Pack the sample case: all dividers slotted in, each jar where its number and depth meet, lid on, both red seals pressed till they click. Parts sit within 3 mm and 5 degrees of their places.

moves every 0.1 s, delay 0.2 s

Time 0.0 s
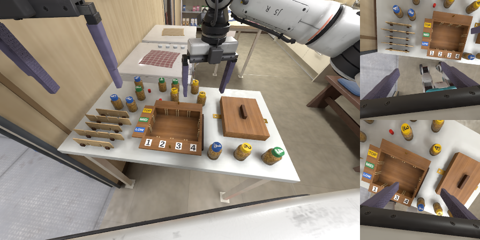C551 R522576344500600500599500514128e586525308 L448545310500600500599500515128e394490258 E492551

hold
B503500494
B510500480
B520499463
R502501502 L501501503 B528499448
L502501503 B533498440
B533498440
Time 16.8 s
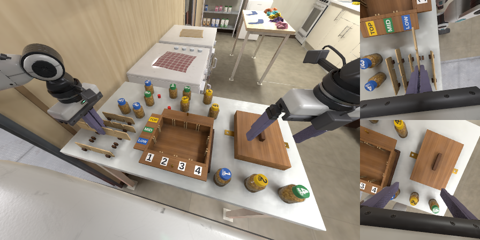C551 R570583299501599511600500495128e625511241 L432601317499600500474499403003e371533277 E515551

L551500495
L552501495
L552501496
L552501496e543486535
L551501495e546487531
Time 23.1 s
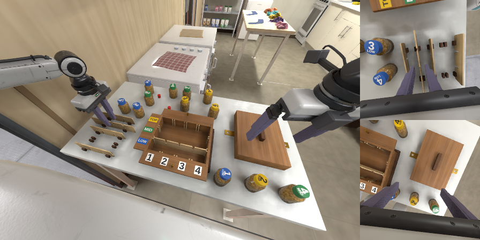C551 R570583299501599511600500495128e625511241 L420616339500600500474500403030e374533282 E515551

L500511500
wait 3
L500499500500500500470
hold
L500500500
hold
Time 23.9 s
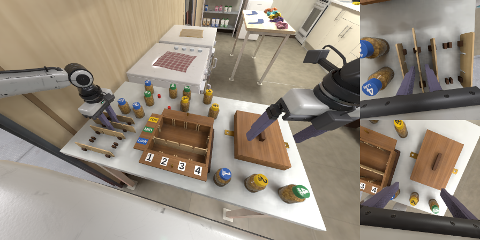C551 R570583299501599511600500495128e625511241 L421623339500600500474500403030e375535284 E515551

hold
hold
L500494500
L500482500
L504469499
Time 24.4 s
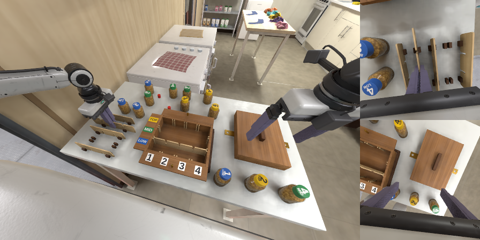C551 R570583299501599511600500495128e625511241 L421623339500600500474500403003e375535284 E515551

L511459498e500490499
L521459496e505488507
L533466494e510486514
L542478492e515486520
L547487491
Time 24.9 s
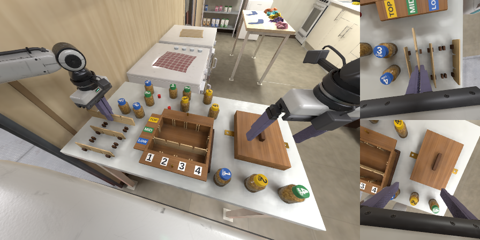C551 R570583299501599511600500495128e625512241 L426607339500600501474501403003e375532283 E515551

L550493491
L551498491
L551500491
L551501491e532489526
L550501490e536489525
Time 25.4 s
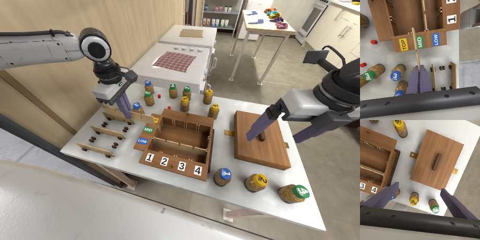C551 R570583299501599511600500495128e625511241 L451600334499600500474500403003e386525297 E515551

L550501491e537491523
L550501491
L550501491
L550502491
L549504491500500499500e544498514
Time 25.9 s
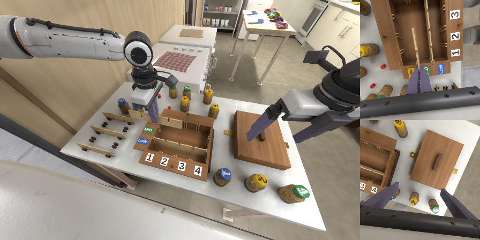C551 R570583299501599511600500495128e625511241 L481601328499600500474500403003e412520313 E515551

L543506492e539499510
L532507494
L519506497
hold
L501500500
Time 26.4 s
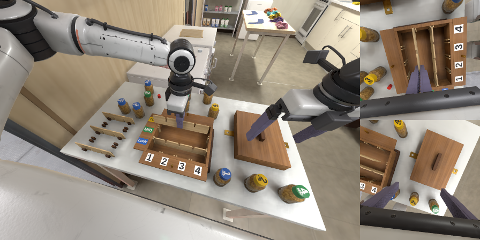C551 R569583299501599511600500495128e624511241 L503603324499600500474500403003e430520318 E515551

hold
hold
L499509500
L498518500
L499520500
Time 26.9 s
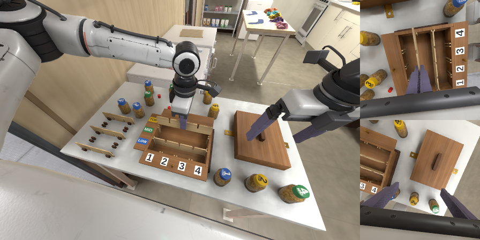C551 R570583299501599511600500495128e625511241 L504604324500600500474500403003e431521318 E515551

L500519500
L500524500
L500530500e504512502
L500525500
L500514501
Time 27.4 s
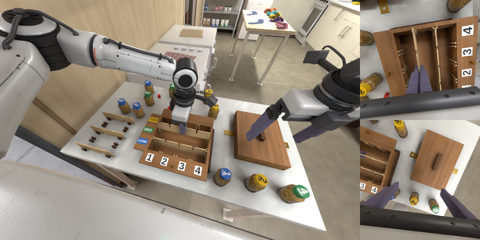C551 R570583299501599511600500495128e625512241 L503616324500600500474500403003e432528319 E515551

L500505500
hold
hold
L500501500500500500527
hold
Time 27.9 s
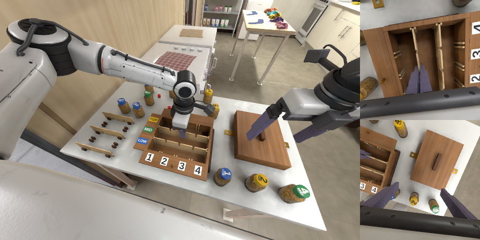C551 R570583299501599511600500495128e625511241 L504621324500600500474500403003e433529320 E515551

hold
hold
hold
hold
L500493500
L500481500
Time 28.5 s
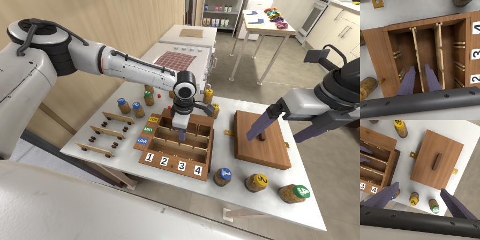C551 R570583299501599511600500495128e625511241 L504622324500600500474500403030e433529319 E515551

L499467500
L498457500
L490459498e486478494
L476468495e475482492
L462479493e461487488
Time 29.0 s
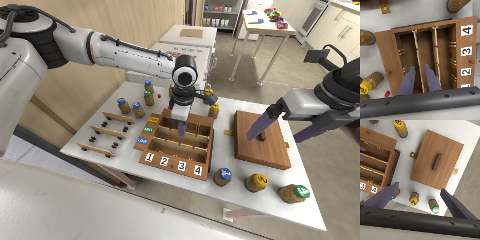C551 R570583299501599511600500495128e625511241 L503606324500600501474501403030e428521318 E515551

L453488491499500500500
L448494490
L447498490
L447501490
L447503491
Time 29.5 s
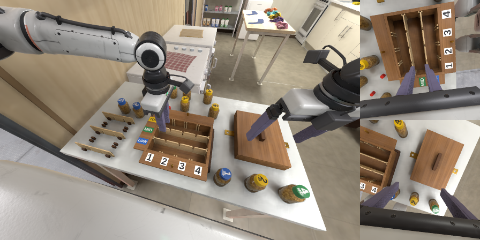C551 R570583299501599511600500495128e625511241 L480598320501600500474500403030e403519308 E515551

L447504491e456511465
L447505490e457513460
L448507490e460517456
L448509491
L448509491
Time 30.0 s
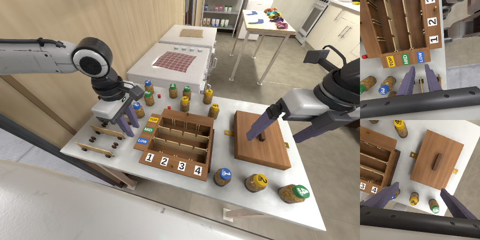C551 R570583299501599511600500495128e625512241 L454600315501600500474500403030e382525292 E515551

L448511491
L449513491
L450516491
L458517492
L470518495
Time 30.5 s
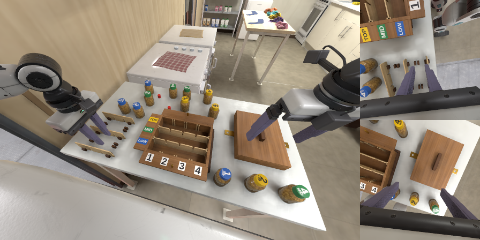C551 R570583299501599511600500495128e625511241 L426605310501600500474500403030e366538264 E515551

L483513498
L494506499
hold
L500500500
hold
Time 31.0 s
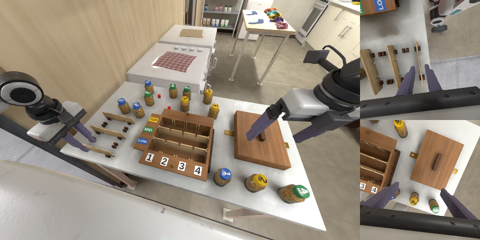C551 R570583299501599511600500495128e625511241 L412613307500600500474500403030e364543250 E515551

L500507500
L501520500e500502501
L501527500
L500523501501500500500
L500515500
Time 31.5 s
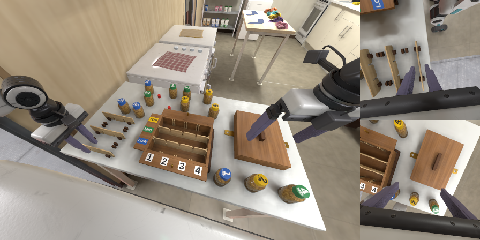C551 R570583299501599511600500495128e625511241 L412617307500600500474500403030e364544250 E515551

L500507500
hold
hold
hold
L500499500500500500470
hold
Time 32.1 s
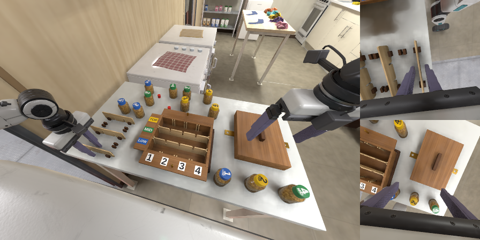C551 R570583299501599511600500495128e625511241 L412624307500600500474500403030e364543251 E515551

hold
hold
hold
hold
L500493500500499500500
L501480500500498500500
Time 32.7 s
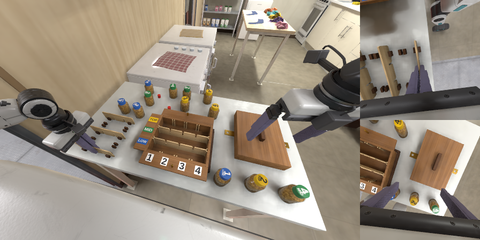C551 R570583299501599511600500495128e625511241 L412623307500600500474500403003e364543251 E515551

L506469500500493500500
L515463501500486500500
L526465501499482500500
L536473502499481500500
L542483503500481500500
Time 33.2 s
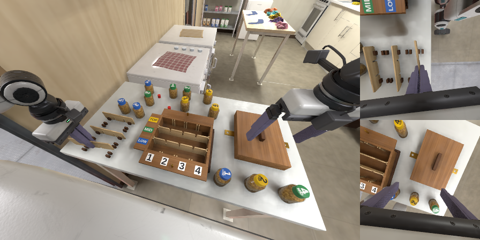C551 R570583299501599511600500495128e625511241 L417609308500600501489501401003e364543252 E515551

L545489503500481500500
L547494502500480499500e521477548
L548497503500480499500e525475548
L547499503500480499500
L547500503499480499500
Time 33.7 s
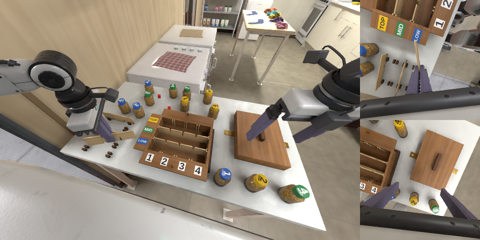C551 R570583299501599511600500495128e625511241 L443602309499600501528501404003e374530281 E515551

L548500502500481499500
L548500503500481499500
L548501503500480499500e544486534
L548501503500480499500e544486529
L547500503500481499500
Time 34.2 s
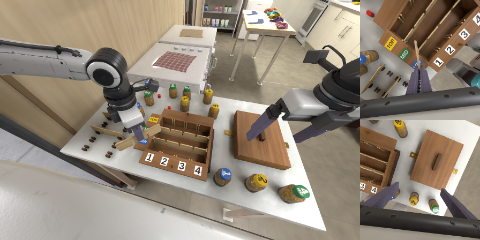C551 R570583299501599511600500495128e625511241 L469602311499600500561500421003e396521304 E515551

L547500503500481499500
L548500503501481499500
L548501503501481499500
L547501503500480499500
L547501503500480499500e547496507
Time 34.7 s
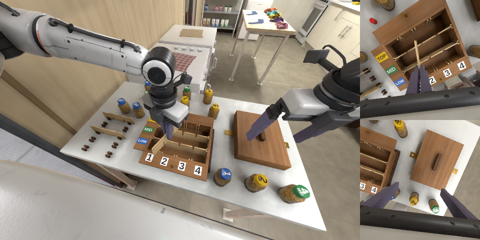C551 R570583299501599511600500495128e625511241 L495602312499600500585501447003e422517315 E515551

L543502502500483499500e543497504
L535503502500486500500
L522503501500491499500
L509501501501496499500
hold
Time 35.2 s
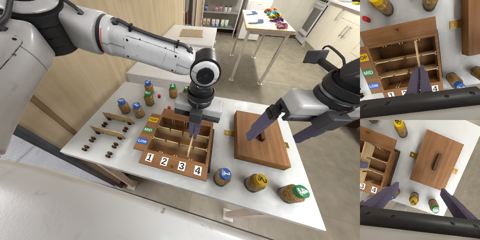C551 R569583299501599511600500495128e624511241 L515604313499600499596501474003e442518318 E515551

hold
hold
L499509500
L499518501
L499520501500501500500
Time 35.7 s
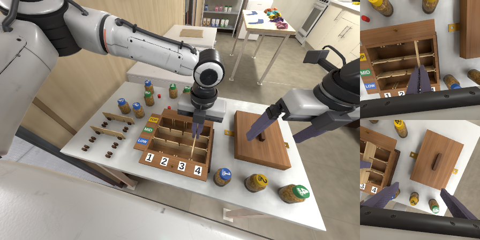C551 R570583299501599511600500495128e625511241 L515605314500600500597500475003e443518318 E515551

L500519500
L500525500
L500531500500500500500
L500525501
L500514501
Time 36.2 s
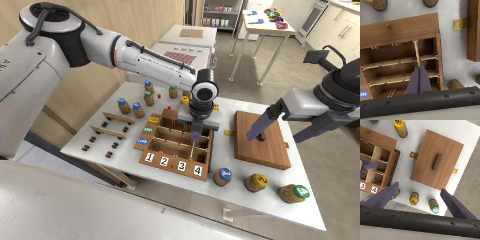C551 R570583299501599511600500495128e625511241 L515617314500600500596500474003e444524319 E515551

hold
hold
hold
hold
hold
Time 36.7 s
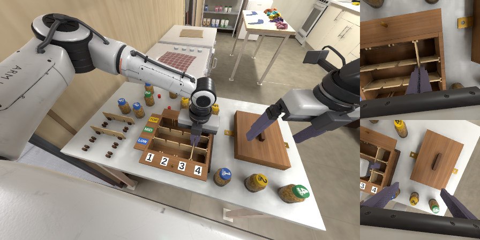C551 R570583299501599511600500495128e625511241 L515620314500600500597500474003e445527320 E515551

L499498500e501494499
L499489500
L500479500
L500474500
L500474500
L500475500
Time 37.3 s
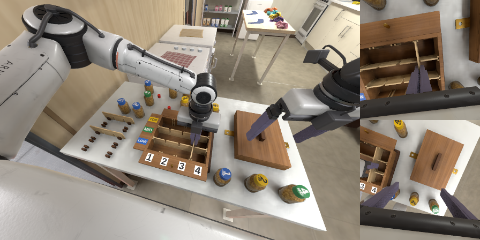C551 R570583299501599511600500495128e625511241 L515614314500600500597500474003e444522319 E515551

L500478499
L500481500
L500489500
hold
L500500500
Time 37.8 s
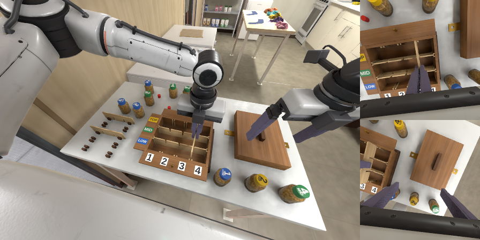C551 R570583299501599511600500495128e625511241 L515603314500600500597500474003e442518318 E515551

hold
L500502500
L500509500
L500517500
L501519500e502508502
L501519500e504505501
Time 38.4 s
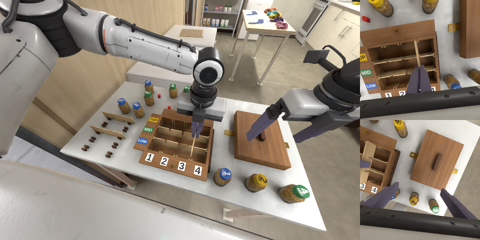C551 R570583299501599511600500495128e625511241 L515605314500600500597500474003e443520318 E515551

L500524500
L500530500
R500500500 L500525500
L500514500
L500505500
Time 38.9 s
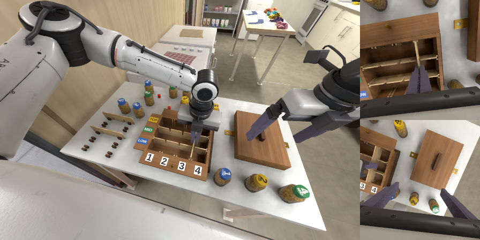C551 R570583299501599511600500495128e625511241 L515618314500600500597500474003e445526319 E515551

hold
L500501500
hold
hold
hold
L500501500500500500527
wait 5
